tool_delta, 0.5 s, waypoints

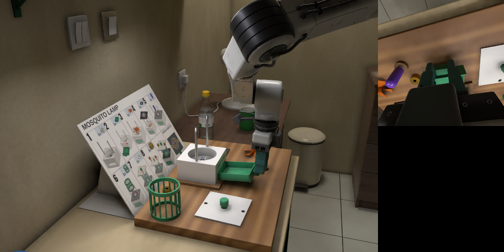R 199 508 930, -5 100 1, -40 -1 -92, 27. Base. Camera 1359, -1 37 93, 100 3 0

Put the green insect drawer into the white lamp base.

R497492515500487494490 B500500500
